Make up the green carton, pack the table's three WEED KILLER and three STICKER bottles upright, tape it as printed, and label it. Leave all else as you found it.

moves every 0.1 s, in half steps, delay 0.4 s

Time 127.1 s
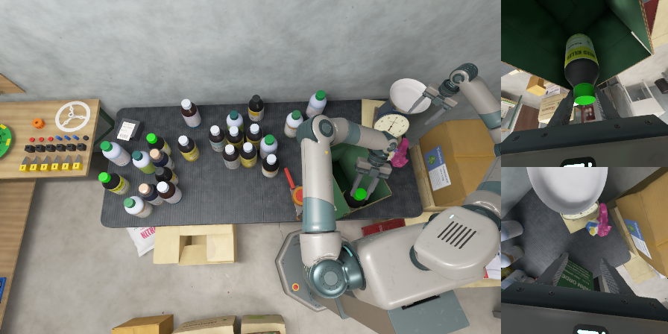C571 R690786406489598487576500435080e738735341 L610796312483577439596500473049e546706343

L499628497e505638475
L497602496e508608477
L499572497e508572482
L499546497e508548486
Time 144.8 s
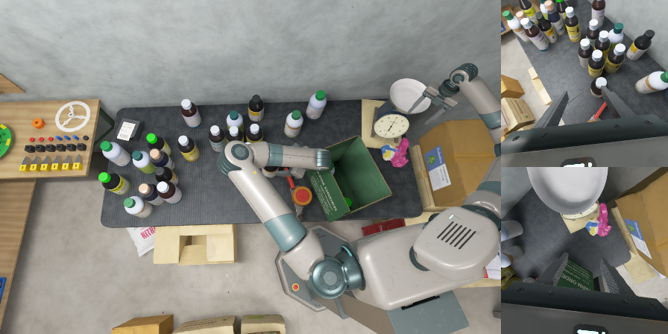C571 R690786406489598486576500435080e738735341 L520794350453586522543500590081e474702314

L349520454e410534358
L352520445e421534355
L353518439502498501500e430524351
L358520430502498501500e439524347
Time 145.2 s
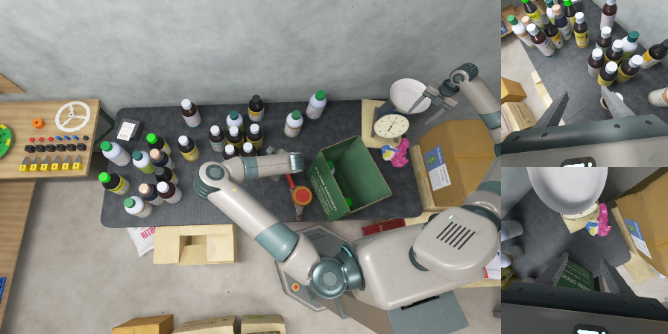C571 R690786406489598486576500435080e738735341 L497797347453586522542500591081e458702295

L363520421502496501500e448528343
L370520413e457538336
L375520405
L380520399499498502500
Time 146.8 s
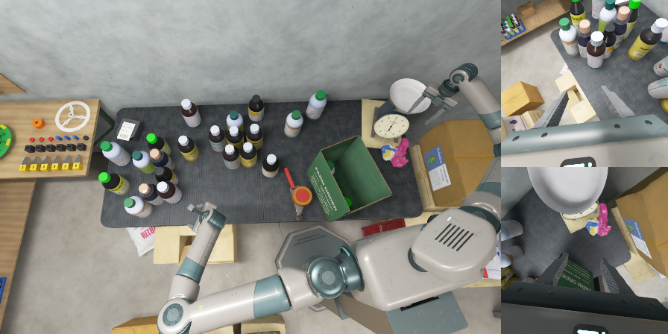C571 R690786406489598487576500435080e737735341 L424811289453586519537499593081e446716197

L385520394
L386520393500498500500
L387518391500496500500e515490474
L388518389e514492478
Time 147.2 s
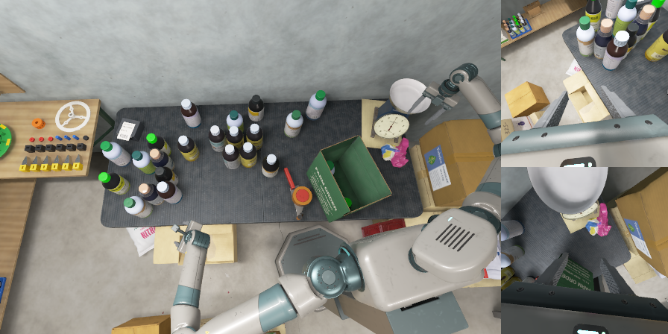C571 R690786406489598487576500435080e737735341 L408814271452586519535500594081e453717183

L391516388
L392516387
L398518392499498502500
L424512419
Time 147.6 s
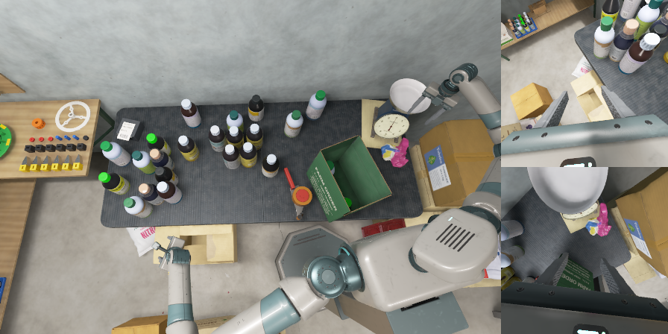C571 R689786406489598487576500435080e737735341 L391818255452586518534500594081e456715178

L455504454501498503500
hold
hold
hold
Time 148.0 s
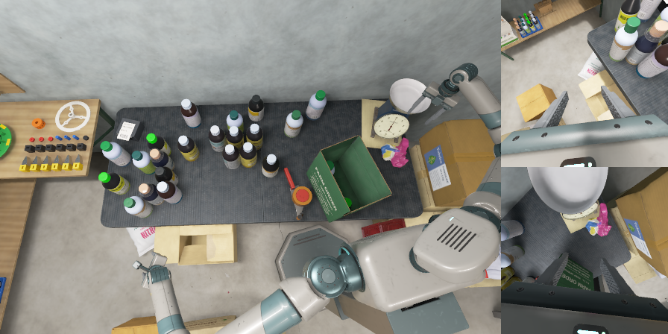C571 R689786406489598487576500435080e737734341 L374821238452586517533499594081e456713179

hold
hold
hold
L503498499
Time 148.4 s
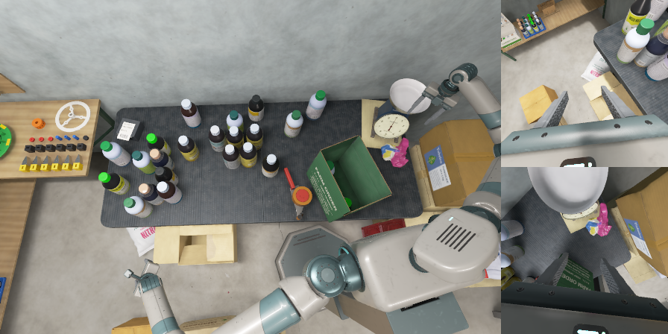C571 R689786406489598487576500435080e737734341 L370822235451586517533499594081e455713179

L503498502
hold
hold
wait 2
B501502497
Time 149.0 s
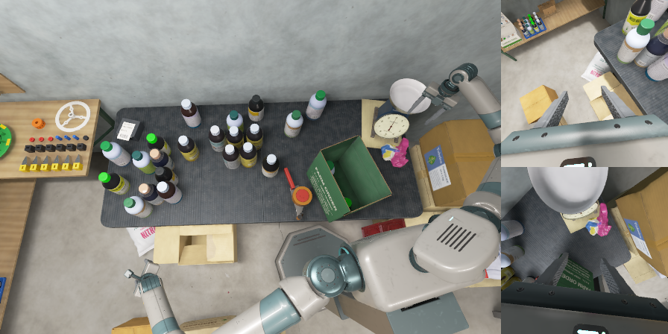C571 R689786406489598487576500435080e737734341 L370822235451586517533500595081e455713179

B502509488
B505519475
B508529461
B511538450
B513546440
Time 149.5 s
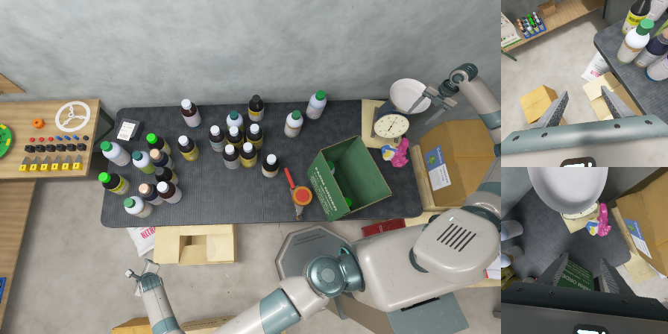C571 R690786405489598487575500434080e737734340 L370821236451585518533500594081e453713181

B515552431
B517556424
B518558421
B518559420
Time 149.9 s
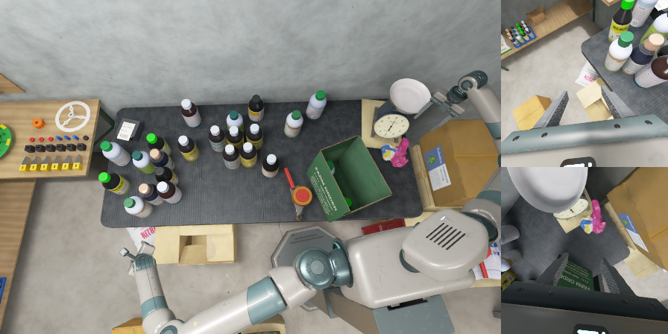C571 R697786395487598488567500426080e735734322 L359821265453585523544500590081e432713203

B518558421
B518555425
B516551431
B513545439
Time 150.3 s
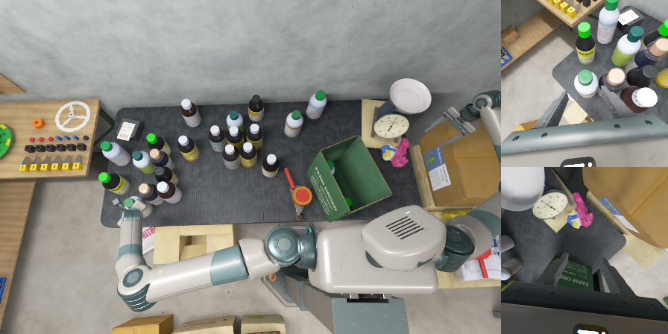C571 R704786373485598491550500413080e726734293 L347822320460586533562499578081e405713244

B510537449
B508528462
L504492493 B505518475
B502508489
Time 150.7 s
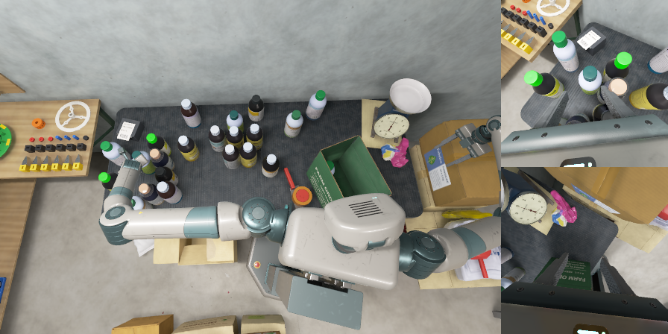C571 R707786352483598494530500405080e713734269 L346822374468586540577500563081e388713286

hold
hold
L502496497500500500500
hold
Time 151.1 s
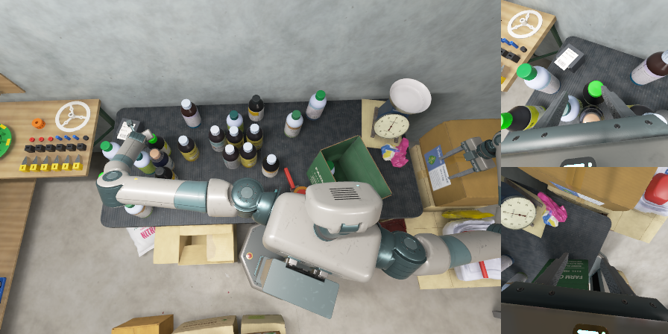C571 R708786342483598496521500402080e707734260 L351822400472586543583500555081e384713303

hold
hold
hold
hold
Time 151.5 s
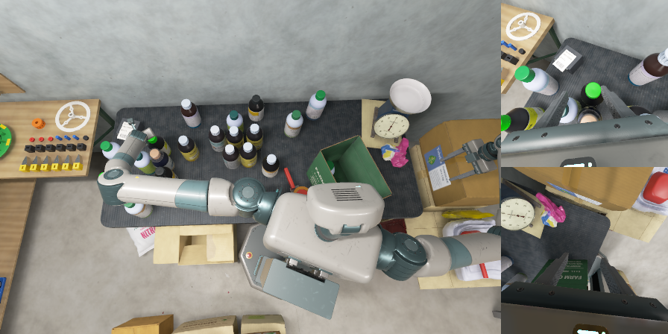C571 R709786341483598496521500402080e707734261 L351821399472586543583500555081e384713303

hold
Re501510503 L511528525500504500500e505520537
L520558550500506500500
L520576555500508500500
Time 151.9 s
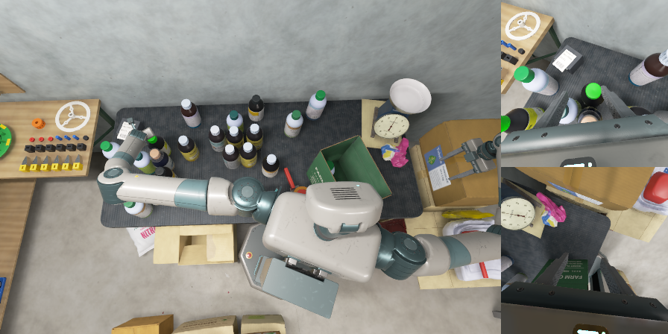C571 R708786342483598496521500402080e707734261 L351822399472586543583500555081e384713303

L514574540e519512598
L505566516e519506589
L503560502e521504578
L502542497
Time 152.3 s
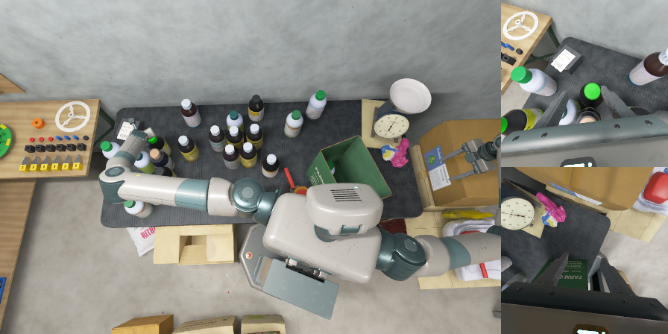C571 R708786341483598496521500402080e707736261 L353826403473586544584500554081e385716311

hold
hold
L501502498500500500460
L501500498500500500460
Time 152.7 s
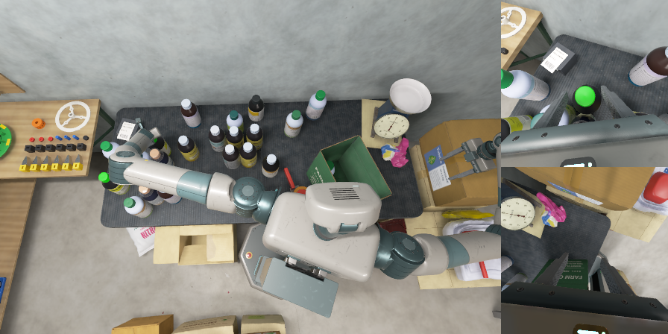C571 R708786342483598496521500402080e707735261 L353837407473586544585500552081e388716323

L500498496500500500460
L502498497500500500490
L502498497500500500490
L502498497500500500490
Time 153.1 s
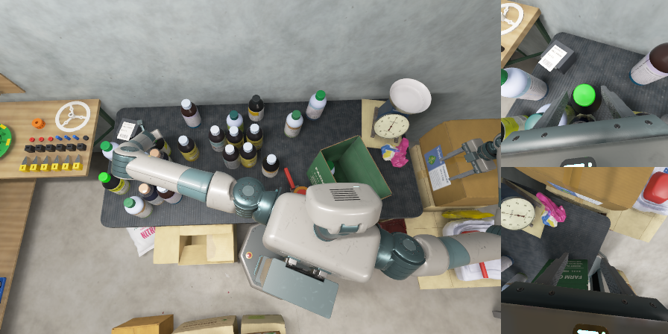C571 R708786341483598496521500402080e707735261 L354839407473586544585500552056e389716325

hold
hold
hold
hold
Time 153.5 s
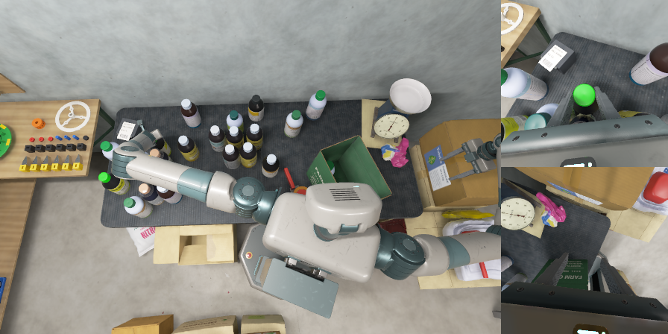C571 R708786341483598496521500402080e707735261 L354839407473586544585500552049e389716325

L502494497
L502488497
L501480498
L501472498e494486490
L501458498
L504444497
L502426497
L503400495
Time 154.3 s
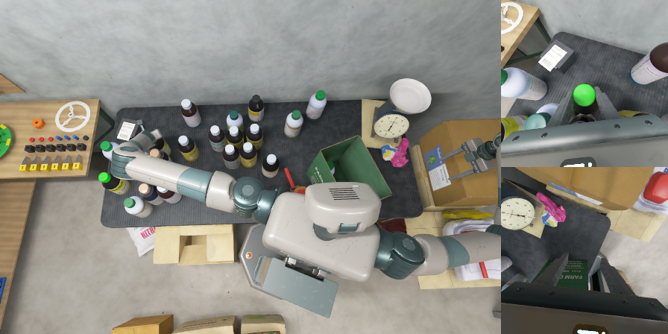C571 R707786342483598496521500402080e707735261 L353839407474586543585500552049e388716324

L503376495502500501500
L503354495
L503340495e487464413
L502334497
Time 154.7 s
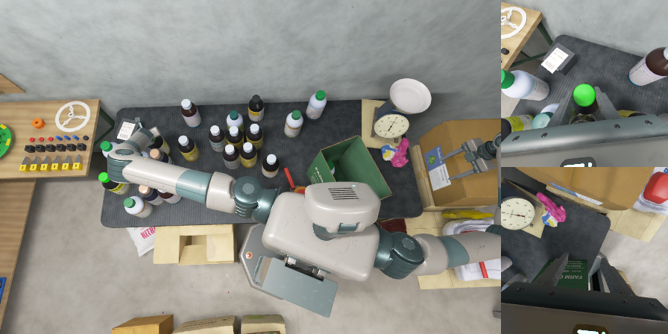C571 R708786341483598496521500402080e707735261 L353831407473586543585500552049e387712318

L504332497
L505332498
L510334499e499472449
L521338500502502501500e500474459
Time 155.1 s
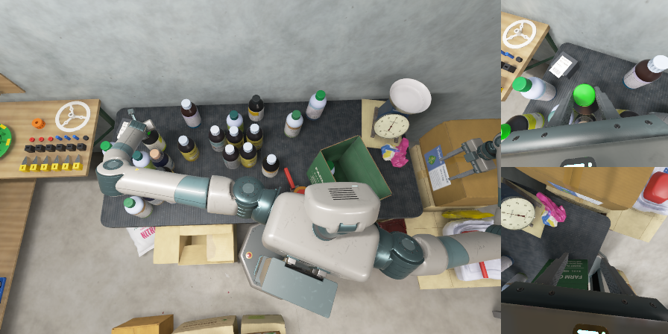C571 R708786341483598496521500402080e707736261 L353809406473586543585500553049e385706305

L554358505502504501500e500482470
L591386510502508501500
L625420515503512499500
L644444517503514499500
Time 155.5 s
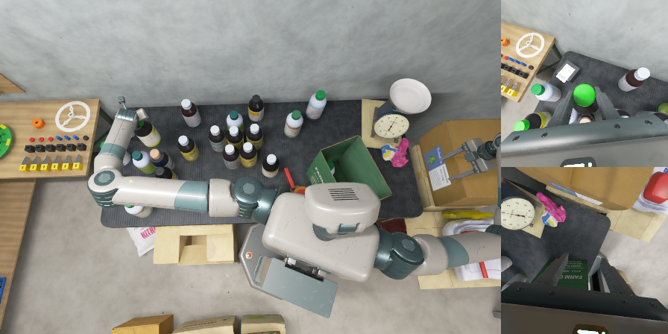C571 R708786342483598496521500402080e707736261 L354786407473586543585500552049e384701297

L654460515503514499500
L657468510503514499500e501504523
L659470502503514499500
L659470498501514498500
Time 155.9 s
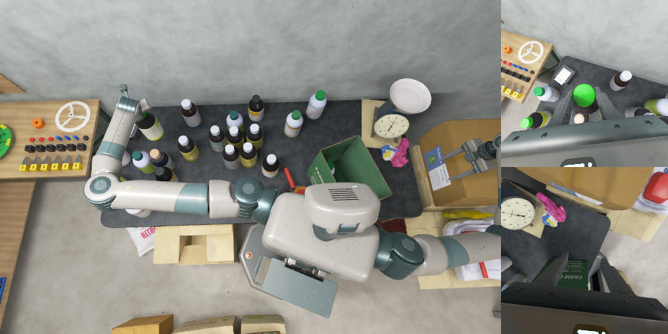C571 R708786341483598496521500402080e707735261 L369772409475586545588500548049e384699295

L660468496500516500500
L659470498500516500500
L659470506500516500500e506522572
L658470513503514499500
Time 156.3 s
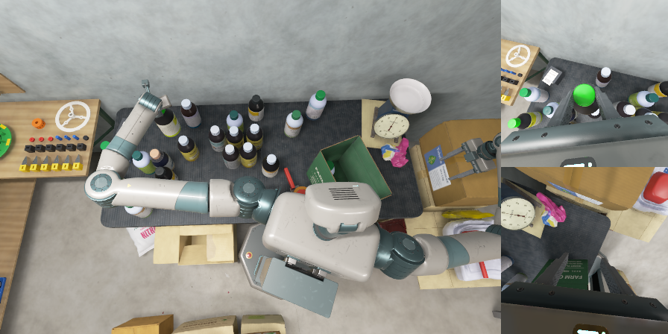C571 R708786342483598496521500402080e707735261 L393768411478586547591500542049e385699298

L657468523503514499500
L656468528503514499500
L654468531500516500500
L655470534500516500500
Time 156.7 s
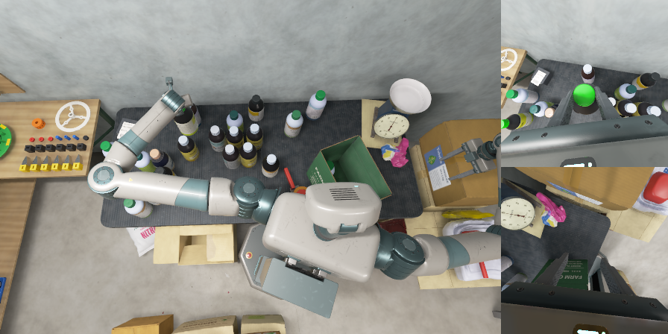C571 R708786341483598496521500402080e707735261 L417765412482586548594500535049e385701307

L655470534502516501500
L655470534503514499500
L654468531503514499500
L655468527501514498500
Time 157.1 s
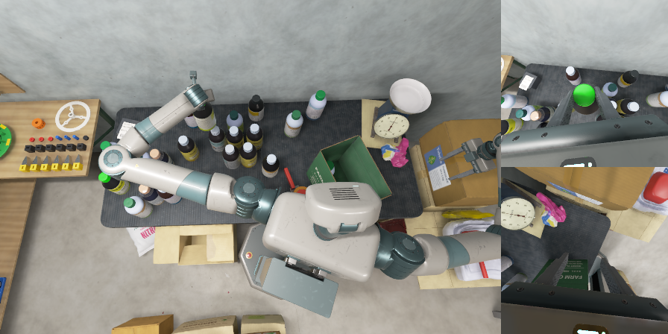C571 R708786342483598496521500402080e707735261 L441762417486586549596500527049e389706325

L657470519501514498500e588528638
Re499504506 L658470513502514501500e597520634
L658470504502514501500e604512629
L658468497502516501500e613510623
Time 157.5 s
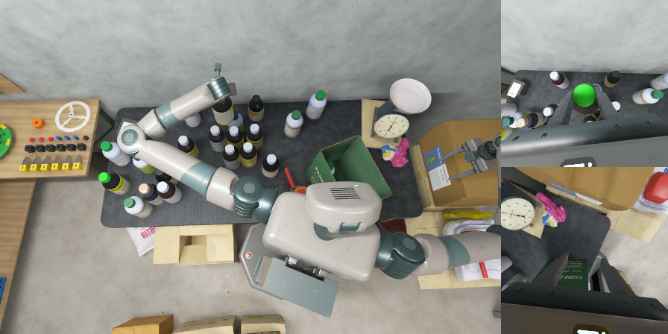C571 R708786342483598496521500402080e707735261 L464759423490586550598500520049e398713347

Re498506508 L658468488501516498500e617508614
L657468482501514498500e626502607
L657470473501514498500e630496600
L655470465500514500500e630470591
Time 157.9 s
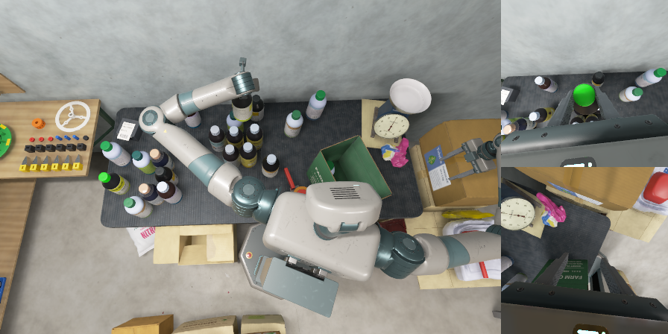C571 R708786342483598496521500402080e707736261 L488756426493586551599500513049e413716367

Re500500509 L652470457502516501500e626444577
L649468451503516499500e628424567
L646470444503514499500e624416558
L642470435501514498500e629410547
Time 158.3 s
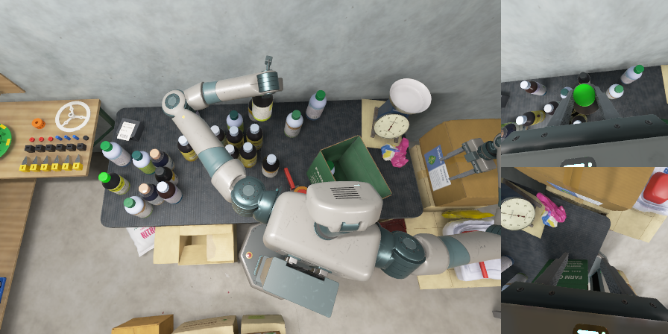C571 R708786342483598496521500402080e707736261 L512753423497586551600500505049e432716382

L639470429501514498500e632412539
L635470422500514500500e636410531
L630470415500514500500e641416522
L627468408500516500500e643430516
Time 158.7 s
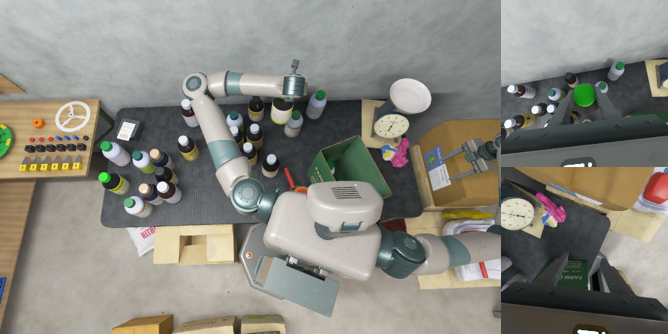C571 R708786341483598496521500402080e707735260 L535749416501586552600500498049e451704392

L620470400501516498500e640424503
L616470395501516498500e642422492
L610474390501514498500e640430487
L604476384500514500500e643446482
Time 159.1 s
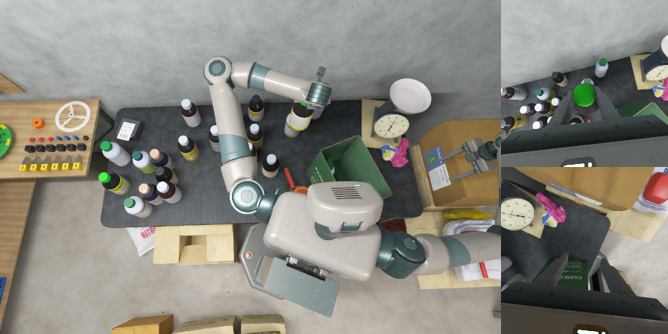C571 R708786341483598496521500402080e707735260 L556746404505586551600500490049e472691397

L599480377500514500500e645462478
L595484375500516500500e641450464
L594488374501516498500e639440452
L597490376501516498500e639444445
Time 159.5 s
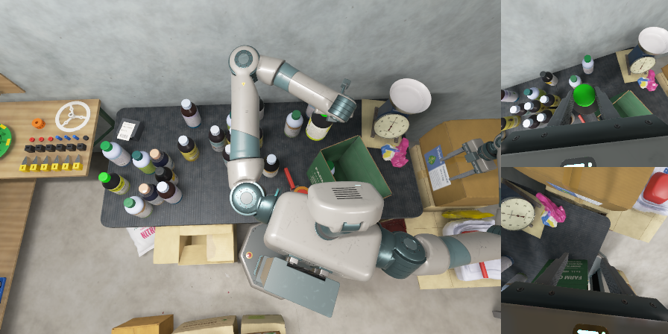C571 R708786341483598496521500402080e707735260 L574743389509586551599500483049e494681396

L602490383501514498500e640462443
L612492391500514500500e638482442
L620492404500514500500e633492439
L627494415501514498500e626504438
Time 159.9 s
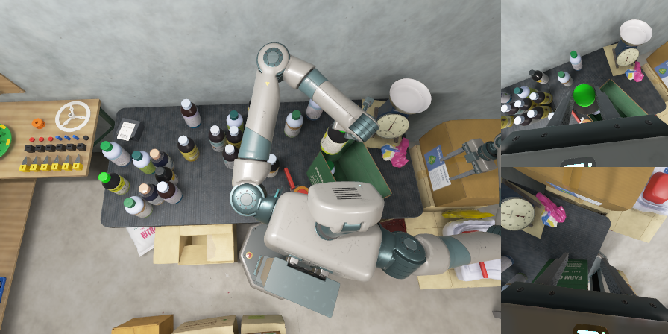C571 R709786341483598496521500402080e707735261 L590742370513586550597500475049e516673389

L625510432501514498500e616520444
L614528447501512498500e601530451
L579528466e571528467
L543518481e540518481
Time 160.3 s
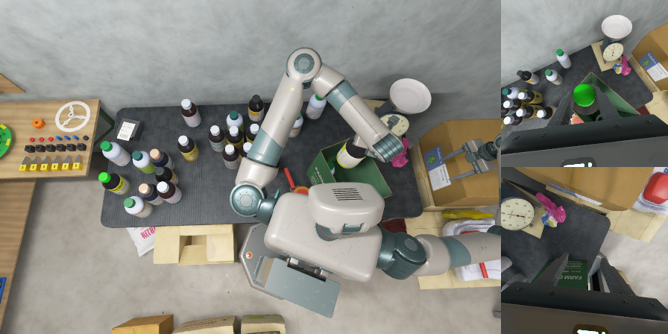C571 R709786341483598496521500402080e707735261 L608742355516586549595501468049e537670380

Le516508493
hold
hold
hold
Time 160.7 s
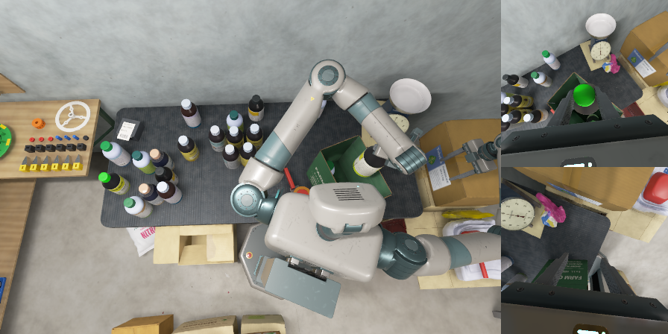C571 R709786341483598496521500402080e707735261 L624747348518586548593500464049e550674374

L497490496
hold
L495490497
hold
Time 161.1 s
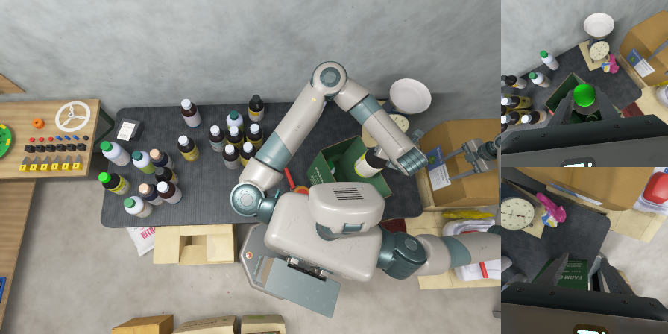C571 R708786341483598496521500402080e707735261 L624748348519586548593500463049e551675374

L490490497
hold
hold
hold
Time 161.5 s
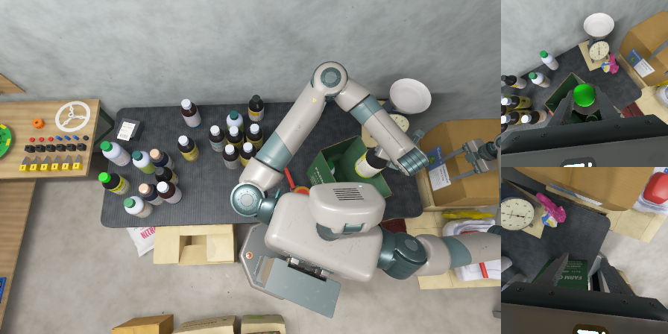C571 R709786341483598496521500402080e707735261 L624748348518586548593500463049e551675374

hold
L498532499
L502574501
L503612502e527572508
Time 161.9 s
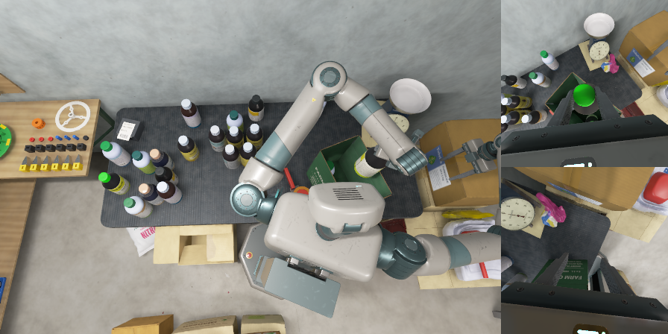C571 R708786341483598496521500402080e707735261 L624748348518586548593500463049e551675374

L507626504503502499500e531582506
L505628503e529584505
L503630499e529586502
L499630497501500498500e528588499
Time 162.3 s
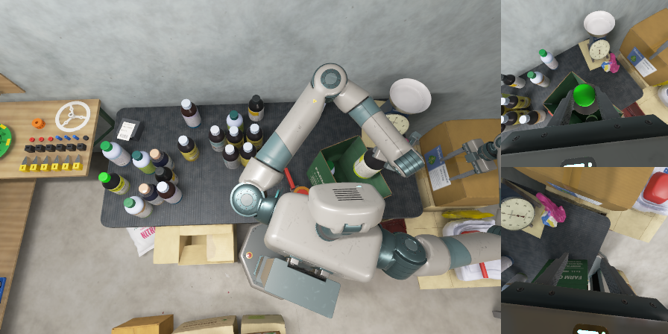C571 R708786341483598496521500402080e707735261 L624757349519586548593500463049e553680375

L497630496e523590499
L496630495e524592495
L495630497e519594495
L496630495e518594492
